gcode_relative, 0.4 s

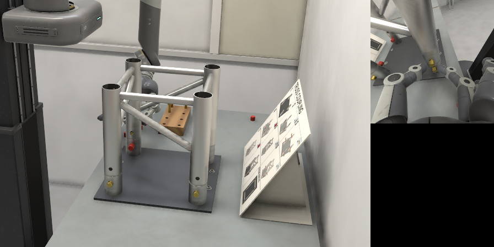R 275 134 99, 7 -86 -50, -96 7 -25, 25, tips 0 -25 175, 30 118 162, 0 23 178, -30 120 161. Base. Camera 629 -1359 775, -12 91 -41, 99 15 4

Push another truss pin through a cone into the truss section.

G91 G1 X-0.3 Y5.4 Z0.1 A0.0 B0.0 C0.0 S13.1
M100 (thumb) 0.0 4.6 0.4
M100 (index) 0.0 1.8 -0.9
M100 (middle) 0.0 -4.9 0.3
M100 (ring) 0.0 0.7 -0.6
